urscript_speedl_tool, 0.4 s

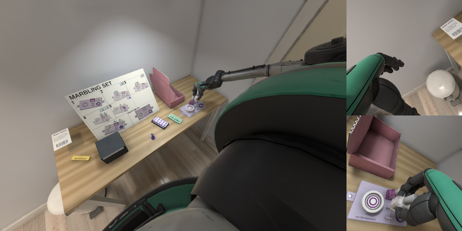R 170 505 579, 0 100 1, -39 -1 92, 18, tips 14 30 124, 23 62 126, 6 63 125, -10 43 56, -22 42 51. L -606 335 -39, 0 100 0, 63 0 -78, 96, tips 15 12 123, 21 -106 124, 4 -106 125, -13 -107 122, -28 -104 102. Base. Head -39 49. Camera 638, 2 77 64, 100 -3 0

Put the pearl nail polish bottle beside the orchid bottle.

speedl(in_tool([-0.081, 0.034, 0.029, 0.00, 0.01, -0.20]), a=5) # right
rq_move(246) # right
set_thumb([0.000, 0.000, 0.000]) # right
set_index([0.000, 0.000, 0.000]) # right
set_middle([0.000, 0.000, 0.000]) # right
set_ring([0.000, 0.000, 0.000]) # right
set_little([0.000, 0.000, 0.000]) # right
speedl(in_tool([0.000, 0.000, 0.000, 0.00, 0.00, 0.00]), a=5) # left
rq_move(0) # left
set_thumb([0.000, 0.000, 0.000]) # left
set_index([0.000, 0.000, 0.000]) # left
set_middle([0.000, 0.000, 0.000]) # left
set_ring([0.000, 0.000, 0.000]) # left
set_little([0.000, 0.000, 0.000]) # left
set_base([0.000, 0.000, 0.000])
set_head([0.00, 0.00])
